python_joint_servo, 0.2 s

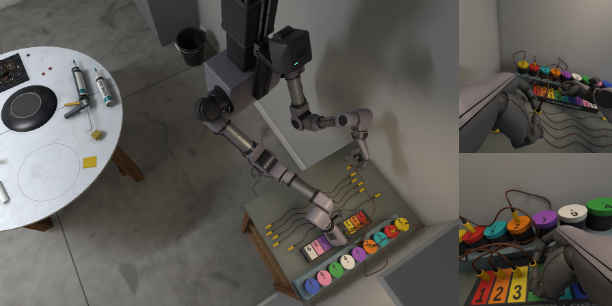R joints 49 -17 47 3 -46 50, 769 -11 62, 22 71 -67, 91 -40 -12, 0, tips 16 36 108, 22 57 109, 5 45 63, -12 43 55, -28 40 51. L joints 29 -3 120 23 -103 47, 560 146 206, 8 -71 -70, -96 -23 12, 0, tips 16 -36 109, 22 -56 110, 5 -45 63, -12 -43 56, -28 -40 51. Torso joints 513. Base. Camera 563 -516 1367, -30 23 -92, 62 79 -1
right.servo_j([0.857, -0.292, 0.815, 0.053, -0.806, 0.865])
right.gripper.move(0.000)
right.move_thumb(0.016, 0.036, 0.108)
right.move_index(0.022, 0.057, 0.109)
right.move_middle(0.005, 0.045, 0.063)
right.move_ring(-0.012, 0.043, 0.055)
right.move_little(-0.028, 0.040, 0.051)
left.servo_j([0.508, -0.050, 2.098, 0.399, -1.800, 0.821])
left.gripper.move(0.000)
left.move_thumb(0.016, -0.036, 0.109)
left.move_index(0.022, -0.056, 0.110)
left.move_middle(0.005, -0.045, 0.063)
left.move_ring(-0.012, -0.043, 0.056)
left.move_little(-0.028, -0.040, 0.051)
torso.move(0.513)
base.move(0.000, 0.000, 0.000)

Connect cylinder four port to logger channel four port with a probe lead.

right.servo_j([0.848, -0.293, 0.824, 0.052, -0.808, 0.863])
right.move_thumb(0.018, 0.046, 0.104)
right.move_index(0.021, 0.047, 0.104)
right.move_ring(-0.012, 0.042, 0.056)
right.move_little(-0.027, 0.040, 0.051)
left.servo_j([0.507, -0.049, 2.100, 0.399, -1.801, 0.821])
left.move_thumb(0.017, -0.044, 0.105)
left.move_index(0.021, -0.049, 0.105)
left.move_middle(0.005, -0.045, 0.062)
left.move_little(-0.027, -0.040, 0.051)
